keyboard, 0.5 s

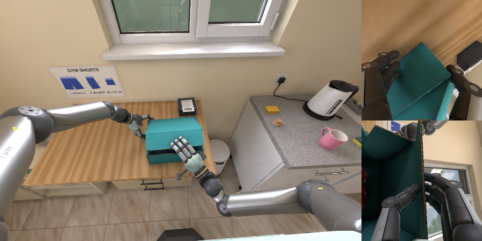R -16 552 361, -64 -33 70, 3 -91 -41, 0, tips 0 -10 144, 23 8 146, 0 5 146, -23 3 144. L -195 705 560, 50 83 25, 39 -48 79, 91, tips 0 58 144, 23 -50 147, 0 -50 147, -23 -54 146. Base. Camera 768, 0 75 66, 100 0 0

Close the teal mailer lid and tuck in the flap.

R> f3 i2 ring 0 -1 0 L> d1 s1 q1 x16 thumb 0 -1 0 index 0 1 0 ring 0 1 0
